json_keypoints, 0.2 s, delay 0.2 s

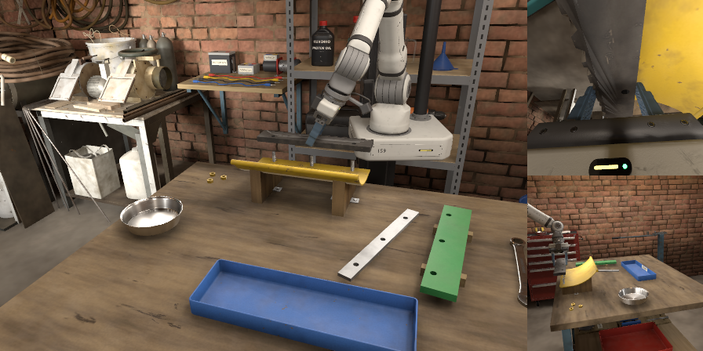R 501 -299 142, -13 -41 -90, 95 -30 0, 60. Base. Camera 1567 -335 529, -90 -9 -43, -8 100 -4
{"arm": {"points": [516.9, -250.2, 250.9, 463.0, -287.0, 142.6, 539.1, -311.1, 142.3]}, "base": [0.0, 0.0, 0.000]}

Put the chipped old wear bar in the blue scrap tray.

{"arm": {"points": [516.1, -249.9, 301.6, 470.0, -289.0, 193.1, 530.8, -308.4, 193.0]}}
